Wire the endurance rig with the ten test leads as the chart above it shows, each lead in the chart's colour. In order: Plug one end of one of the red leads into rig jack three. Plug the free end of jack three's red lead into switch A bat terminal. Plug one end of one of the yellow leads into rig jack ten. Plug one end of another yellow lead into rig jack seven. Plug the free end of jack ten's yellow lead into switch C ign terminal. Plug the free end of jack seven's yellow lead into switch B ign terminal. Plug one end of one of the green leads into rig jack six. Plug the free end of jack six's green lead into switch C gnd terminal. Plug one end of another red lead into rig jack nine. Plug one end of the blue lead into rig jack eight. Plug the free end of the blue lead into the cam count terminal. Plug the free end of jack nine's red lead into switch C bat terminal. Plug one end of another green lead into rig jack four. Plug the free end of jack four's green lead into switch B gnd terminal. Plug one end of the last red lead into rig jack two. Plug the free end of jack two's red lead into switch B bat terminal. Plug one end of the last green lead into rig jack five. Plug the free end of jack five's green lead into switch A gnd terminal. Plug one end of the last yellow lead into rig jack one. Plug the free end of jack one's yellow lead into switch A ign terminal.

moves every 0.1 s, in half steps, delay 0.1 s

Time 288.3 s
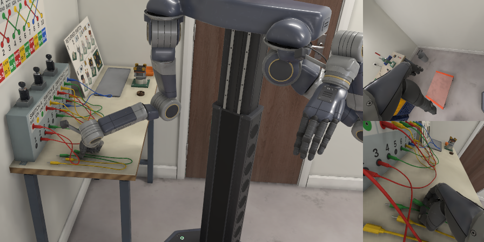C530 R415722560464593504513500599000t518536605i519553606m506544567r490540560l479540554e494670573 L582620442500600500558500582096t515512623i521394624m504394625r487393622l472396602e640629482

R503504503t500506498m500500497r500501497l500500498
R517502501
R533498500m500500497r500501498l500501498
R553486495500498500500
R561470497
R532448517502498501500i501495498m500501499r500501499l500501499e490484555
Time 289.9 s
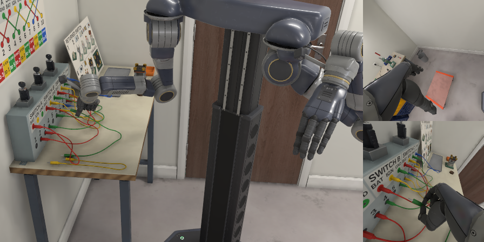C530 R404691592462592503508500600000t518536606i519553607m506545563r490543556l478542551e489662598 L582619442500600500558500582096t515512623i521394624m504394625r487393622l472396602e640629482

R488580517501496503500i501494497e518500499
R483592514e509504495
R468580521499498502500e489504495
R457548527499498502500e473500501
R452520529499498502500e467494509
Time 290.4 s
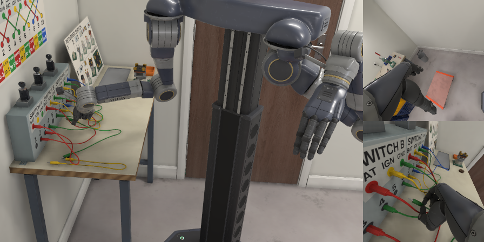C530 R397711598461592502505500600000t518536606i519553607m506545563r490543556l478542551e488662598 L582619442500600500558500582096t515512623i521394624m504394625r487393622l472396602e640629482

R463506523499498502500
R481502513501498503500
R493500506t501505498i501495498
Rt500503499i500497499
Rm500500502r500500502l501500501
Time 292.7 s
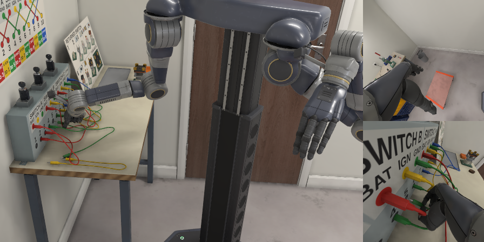C530 R387714601459591501504500600000t517536607i519553608m506544566r490542559l478540554e480661599 L582619442500600500558500582096t515512623i521394624m504394625r487393622l472396602e640629482

R490500502
R491496500
R494492499
R496488498t502504498i501496498
R497486497t502505498r500500499l501500499
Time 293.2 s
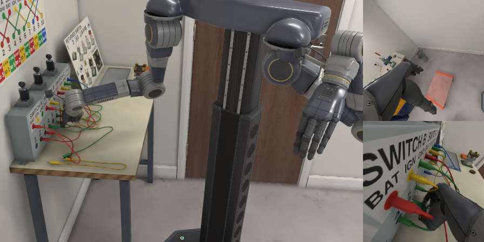C530 R386713601460592501504500600000t516536606i519553608m506544566r490542559l478540554e479661599 L582619442500600500558500582096t515512623i521394624m504394625r487393622l472396602e640629482

R495486496i501495497m500500498r500501498l501501498
R495488498t502506497i501494496
Rt502507497i501493496m500501498r500501498
Rm500501498l500501499
hold
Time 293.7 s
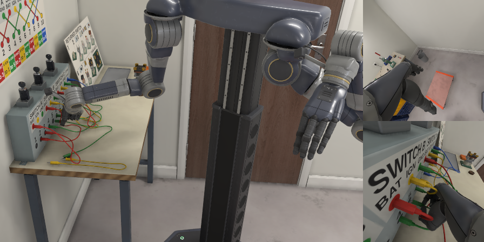C530 R386711601460592501504500600000t516536606i519553609m506545564r490543557l479541552e478660600 L582619442500600500558500582096t515512623i521394624m504394625r487393622l472396602e640629482

hold
R490494498t503511494i503489493m500499501
R486492496t503516491i503485489l500499500
R484494497t504516491
R481494498i504484489m500501499
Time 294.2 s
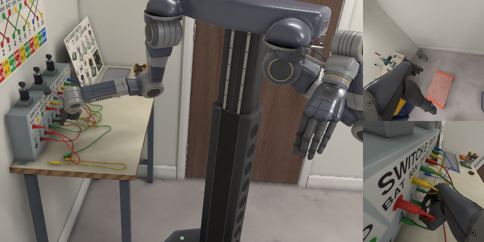C530 R385711601460592501504500600000t515538605i519554609m507544564r490543556l478541551e477660600 L582619443500600500558500582096t515512623i521394624m504394625r487393622l472396602e640629482

R476494495
R471494496
hold
R476496495
R488496497
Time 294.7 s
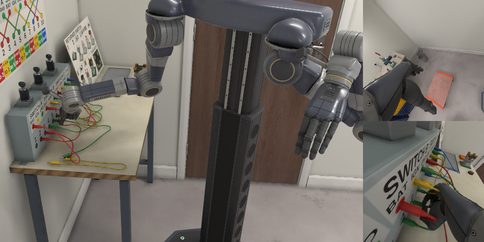C530 R384710601460592502505500600000t514538605i519554609m507545563r490543556l478541551e475660600 L583619443500600500558500582096t515512623i521394624m504394625r487393622l472396602e640629482

R499496497
R499496497
hold
hold
R495496496
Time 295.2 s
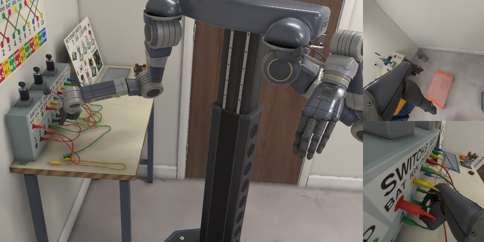C530 R385711600460592501504500600000t516539605i519554609m507545563r490543556l478541551e477660599 L581619443500600500558500582096t515512623i521394624m504394625r487393622l472396602e640629482

R494498495
R489498495
R482498496
R475496497
R469496497
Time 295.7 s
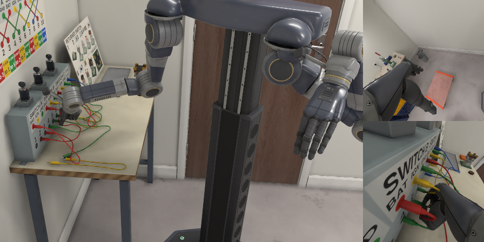C530 R384711600460592502505500600000t515539605i519554609m507545563r490543556l478541551e475660600 L582619443500600500558500582096t515512623i521394624m504394625r487393622l472396602e640629482

hold
hold
R494496495
R506496496
R506496496
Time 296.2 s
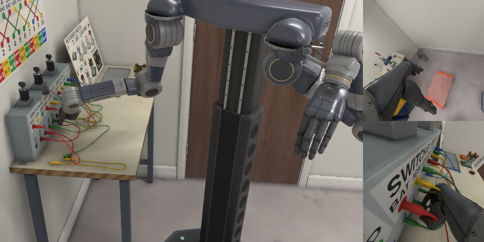C530 R384711600459591501504500600000t516539605i519554609m507545563r490543556l478541551e476660599 L582619443500600500558500582096t515512623i521394624m504394625r487393622l472396602e640629482

R504496495
hold
hold
R502498501500500500500
hold
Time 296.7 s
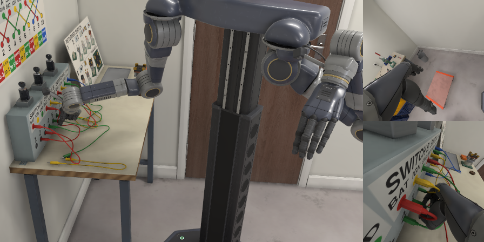C530 R384711600460591501504501600000t517539606i519554609m507545563r490543556l478541551e477660599 L581619443500600500558500582096t515512623i521394624m504394625r487393622l472396602e640629482

hold
hold
R502498501
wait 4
R501496498t501509495i502490492m500499503r500499502l501500501
R501496498500498500500t500500499i500501496m500499504r500499504l501498506
R501496498t500494501i499507499m500500508r500499505l501498507
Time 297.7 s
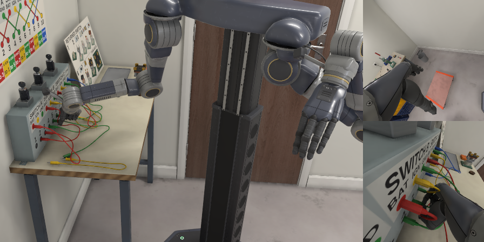C530 R384711600460592501504500600000t518539605i520555609m507544565r490542558l478540553e477660599 L581619443500600500558500582096t515512623i521394624m504394625r487393622l472396602e640629482

Rt500493501i498507498m500498508r500499504
Rt500493501i499506500m500499507r500500502l500500503
Rt500495501i499504500m500500502r500500502
Rm500501501r500500502
Ri499501500r500500502
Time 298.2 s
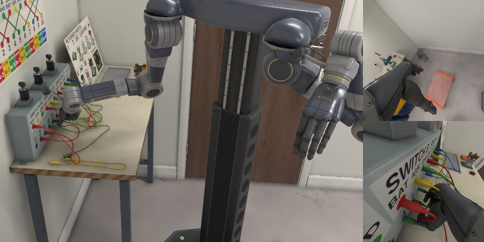C530 R384710600459591501503500600009t517530607i518564608m507544574r490541564l478539559e477660599 L581619442500600500558500582096t515512623i521394624m504394625r487393622l472396602e640629482

R502500501r500500502
R504498500t500501500
R509496500t500502500i499499500r500499501
R515492500i500498500
R522480501
R524474500
